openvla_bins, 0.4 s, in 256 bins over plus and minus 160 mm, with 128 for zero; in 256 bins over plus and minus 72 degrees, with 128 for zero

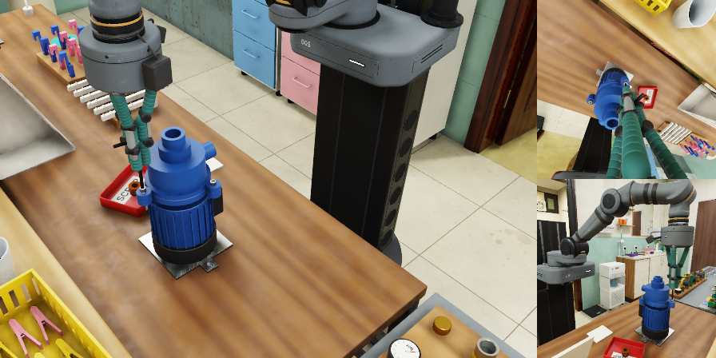R -191 -30 828, -3 77 63, -91 25 -34, 4. Base. Camera 732, 1 -77 -64

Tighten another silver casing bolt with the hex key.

128 129 128 126 198 185 0 128 128 128
